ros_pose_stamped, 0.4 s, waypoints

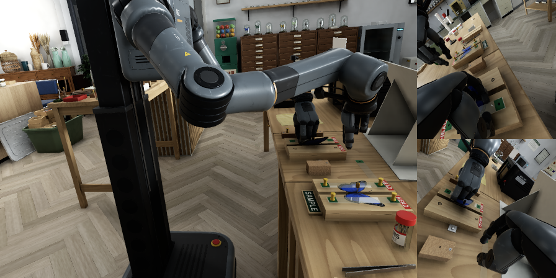R 584 -149 98, 1 0 -100, 33 94 0, 8, tips 17 29 123, 25 63 125, 6 44 74, -13 40 67. L 490 31 28, -7 0 -100, -19 98 2, 7, tips 16 -29 108, 25 -60 110, 6 -44 66, -13 -42 58. Base. Camera 323 -887 395, -16 92 -35, 99 13 -8
right_pose: {position: {x: 0.5836, y: -0.1489, z: 0.0975}, orientation: {x: 0.169, y: 0.986, z: -0.001, w: 0.004}}
right_gripper: {position: 0.0077}
right_thumb: {thumb_x: 0.0166, thumb_y: 0.0294, thumb_z: 0.1232}
right_index: {index_x: 0.0250, index_y: 0.0634, index_z: 0.1251}
right_middle: {middle_x: 0.0056, middle_y: 0.0437, middle_z: 0.0744}
right_ring: {ring_x: -0.0131, ring_y: 0.0402, ring_z: 0.0665}
left_pose: {position: {x: 0.4900, y: 0.0313, z: 0.0277}, orientation: {x: 0.098, y: -0.995, z: -0.005, w: 0.034}}
left_gripper: {position: 0.0066}
left_thumb: {thumb_x: 0.0164, thumb_y: -0.0289, thumb_z: 0.1076}
left_index: {index_x: 0.0251, index_y: -0.0598, index_z: 0.1095}
left_middle: {middle_x: 0.0056, middle_y: -0.0441, middle_z: 0.0656}
left_ring: {ring_x: -0.0135, ring_y: -0.0421, ring_z: 0.0578}
base: {forward: 0.0000, left: 0.0000, turn_left: 0.000}

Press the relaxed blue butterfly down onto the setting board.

right_pose: {position: {x: 0.5837, y: -0.1489, z: 0.0974}, orientation: {x: 0.169, y: 0.986, z: -0.001, w: 0.004}}
right_gripper: {position: 0.0676}
right_thumb: {thumb_x: 0.0165, thumb_y: -0.0121, thumb_z: 0.1223}
right_index: {index_x: 0.0288, index_y: 0.1048, index_z: 0.1240}
right_middle: {middle_x: 0.0056, middle_y: 0.0437, middle_z: 0.0745}
right_ring: {ring_x: -0.0133, ring_y: 0.0400, ring_z: 0.0661}
left_pose: {position: {x: 0.4900, y: 0.0315, z: 0.0271}, orientation: {x: 0.098, y: -0.995, z: -0.005, w: 0.035}}
left_gripper: {position: 0.0000}
left_thumb: {thumb_x: 0.0175, thumb_y: -0.0320, thumb_z: 0.1064}
left_index: {index_x: 0.0241, index_y: -0.0550, index_z: 0.1074}
left_middle: {middle_x: 0.0056, middle_y: -0.0441, middle_z: 0.0659}
